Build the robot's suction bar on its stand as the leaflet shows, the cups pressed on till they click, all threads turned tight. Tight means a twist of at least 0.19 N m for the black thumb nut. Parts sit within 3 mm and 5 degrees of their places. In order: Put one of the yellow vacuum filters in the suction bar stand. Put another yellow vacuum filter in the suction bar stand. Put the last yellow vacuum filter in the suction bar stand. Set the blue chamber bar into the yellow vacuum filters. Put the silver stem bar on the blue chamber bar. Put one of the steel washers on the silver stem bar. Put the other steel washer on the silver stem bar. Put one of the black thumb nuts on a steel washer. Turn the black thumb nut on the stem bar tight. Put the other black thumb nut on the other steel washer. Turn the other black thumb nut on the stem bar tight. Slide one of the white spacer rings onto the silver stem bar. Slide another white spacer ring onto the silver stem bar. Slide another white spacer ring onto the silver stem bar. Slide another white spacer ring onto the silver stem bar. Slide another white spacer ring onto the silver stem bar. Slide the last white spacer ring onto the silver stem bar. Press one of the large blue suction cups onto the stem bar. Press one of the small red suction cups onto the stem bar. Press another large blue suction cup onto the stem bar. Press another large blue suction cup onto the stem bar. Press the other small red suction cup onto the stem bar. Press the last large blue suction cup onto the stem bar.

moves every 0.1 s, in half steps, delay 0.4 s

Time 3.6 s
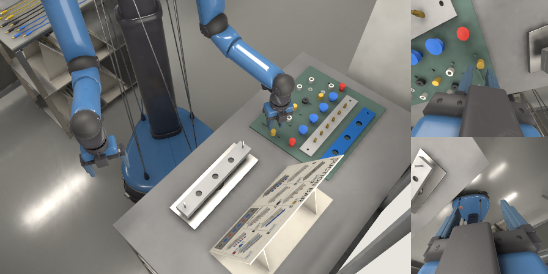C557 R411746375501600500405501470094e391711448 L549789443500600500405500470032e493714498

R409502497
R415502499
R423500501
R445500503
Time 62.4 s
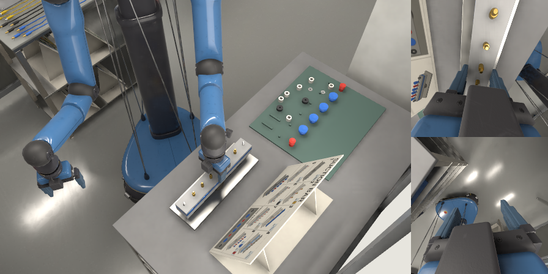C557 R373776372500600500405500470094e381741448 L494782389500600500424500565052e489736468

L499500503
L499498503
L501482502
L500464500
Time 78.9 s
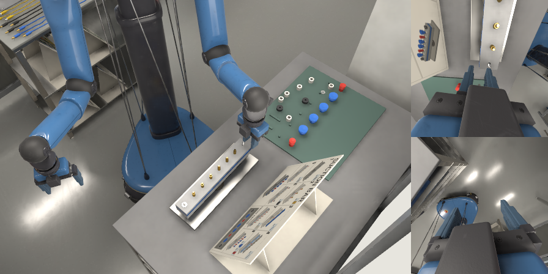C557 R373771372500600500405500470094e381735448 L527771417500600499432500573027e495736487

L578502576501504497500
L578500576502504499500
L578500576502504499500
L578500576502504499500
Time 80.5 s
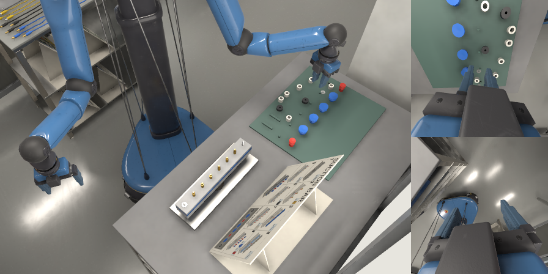C557 R373771372500600500405500470094e381735448 L595771485499600499442500581027e520732499

L507552505
L503532501
hold
hold
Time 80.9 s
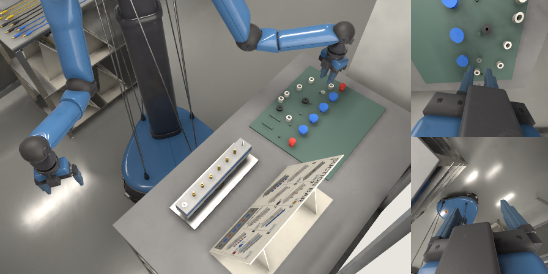C557 R373771372500600500405500470094e381735448 L603783493499600499443500582027e524730500

hold
L500500500
hold
hold
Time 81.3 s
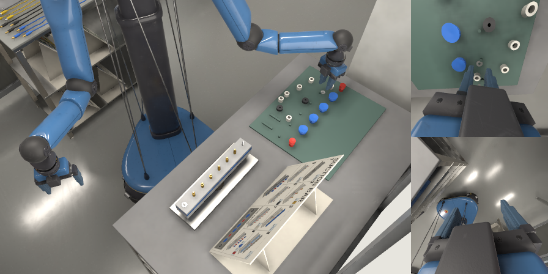C557 R373771372500600500405500470094e381735448 L604788493499600499443500582027e524730501

L500502500
hold
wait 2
L500508500502500499500
L501518502
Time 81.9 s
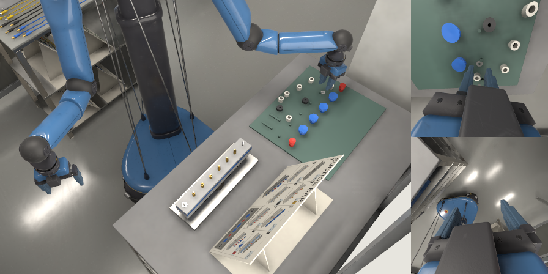C557 R373771372500600500405500470094e381735448 L604789493499600499443500582027e524730500

L498526501
L500528500
L500530500
L500528500
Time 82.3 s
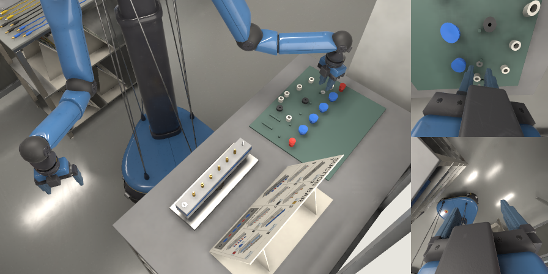C557 R373771372500600500405500470094e381735448 L604790493500600500443500582027e524731500

L500524500
L500518500
hold
hold
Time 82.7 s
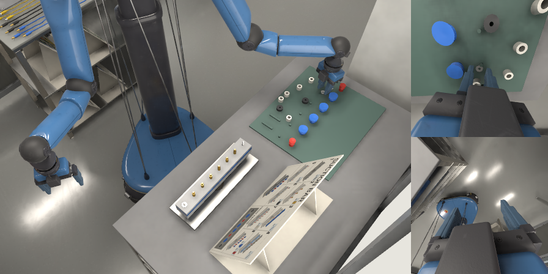C557 R373771372500600500405500470094e381735448 L604797493500600500443500582027e524730500

L500500500500500500487
hold
hold
hold
hold
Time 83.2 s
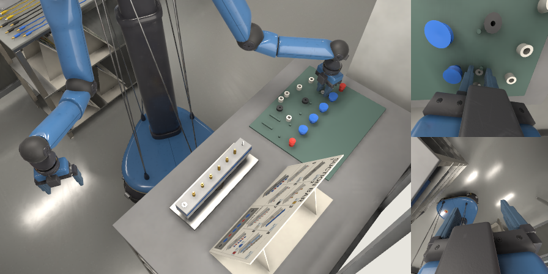C557 R373771372500600500405500470094e381735448 L604800493500600500443500582027e525730500

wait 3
L501484502
L498462501
L493438495
L482420485
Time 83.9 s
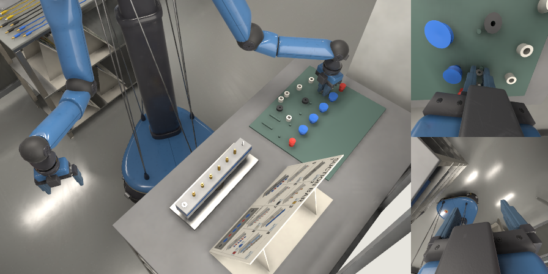C557 R373771372500600500405500470094e381735448 L604800493500600500443500582017e525730500

L468418470500498500500
L451426456500496500500
L436442446500494500500
L430456438501494502500
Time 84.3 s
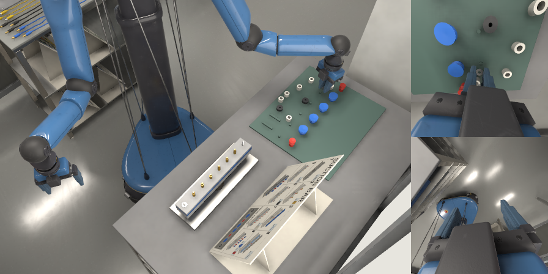C557 R373771372500600500405500470094e381735448 L602790492500600500443500582017e522731500

L425468434501494502500
L423478430498494501500
L422486428497492499500
L423490430496492497500
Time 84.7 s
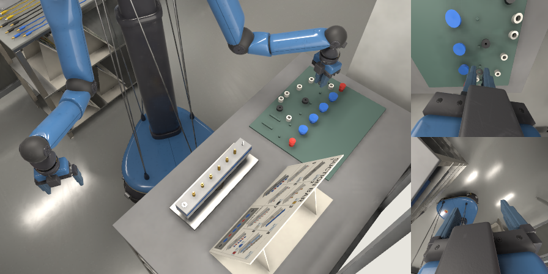C557 R373771372500600500405500470094e381735448 L593776484501600500441501581017e515734498

L423496430496492497500
L421500429497492499500
L420500428497494499500
L421500429498494501500
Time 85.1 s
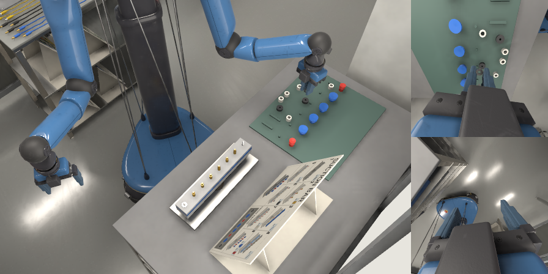C557 R373771372500600500405500470094e381735448 L577770469502600500437501578017e505736497

L422500428496492502500
L421502429496492502500
L421502429496494502500
L420500428499494503500
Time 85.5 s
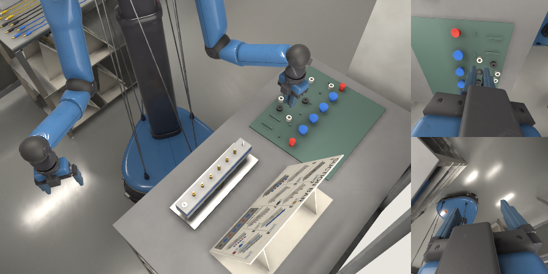C557 R373771372500600500405500470094e381735448 L557770452504600498433504574017e494738498

L420500428499492503500
L421502429499492503500
L426506436500494504500
L435508444503494505500
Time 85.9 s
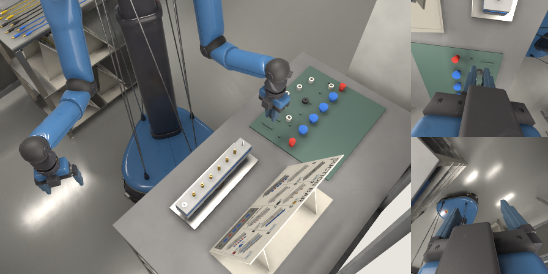C557 R373771372500600500405500470094e381735448 L542770439504600497429504571017e492738498

L456512460
L474514478504498503500
L488510491
hold
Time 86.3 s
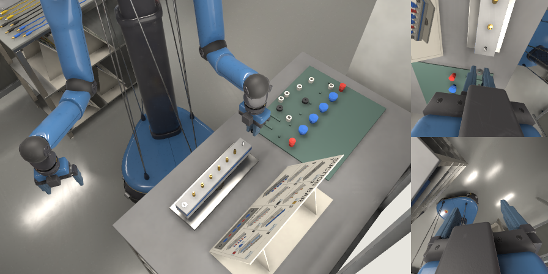C557 R373771372500600500405500470094e381735448 L524770422502600498425502566017e492737492

hold
L500500500498500501500
hold
hold
